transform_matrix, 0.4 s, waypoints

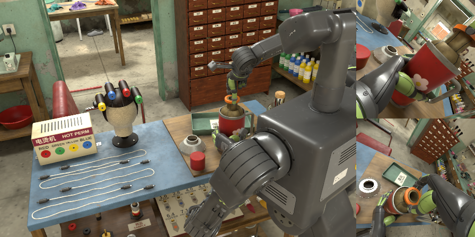R 472 -153 262, -1 0 -100, 82 -57 -1, 51, tips 15 13 124, 24 79 126, 6 79 125, -10 41 58, -22 40 53. L 471 -152 98, 47 -86 -21, -88 -48 -2, 96, tips 19 11 123, 23 -110 122, 5 -103 126, -12 -103 122, -28 -104 102. Base. Camera -324 632 859, 71 -47 -53, -58 -81 -5
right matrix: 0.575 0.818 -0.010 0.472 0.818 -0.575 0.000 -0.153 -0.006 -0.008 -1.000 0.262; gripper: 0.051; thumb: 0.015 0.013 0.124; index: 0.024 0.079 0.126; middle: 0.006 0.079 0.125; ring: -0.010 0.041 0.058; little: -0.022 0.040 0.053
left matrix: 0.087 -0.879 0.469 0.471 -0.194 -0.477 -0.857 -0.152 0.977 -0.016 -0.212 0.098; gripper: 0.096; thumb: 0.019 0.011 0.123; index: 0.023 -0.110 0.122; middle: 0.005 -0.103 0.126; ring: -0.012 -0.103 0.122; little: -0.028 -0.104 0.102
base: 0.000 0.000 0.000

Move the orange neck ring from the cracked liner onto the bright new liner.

right matrix: 0.575 0.818 -0.011 0.466 0.818 -0.575 -0.001 -0.164 -0.007 -0.008 -1.000 0.314; gripper: 0.036; thumb: 0.016 0.025 0.123; index: 0.023 0.074 0.125; middle: 0.006 0.073 0.124; ring: -0.010 0.042 0.056; little: -0.022 0.042 0.051
left matrix: 0.098 -0.880 0.465 0.471 -0.187 -0.475 -0.860 -0.152 0.977 -0.003 -0.211 0.096; gripper: 0.088; thumb: 0.019 -0.040 0.124; index: 0.021 -0.081 0.129; middle: 0.004 -0.083 0.127; ring: -0.011 -0.095 0.123
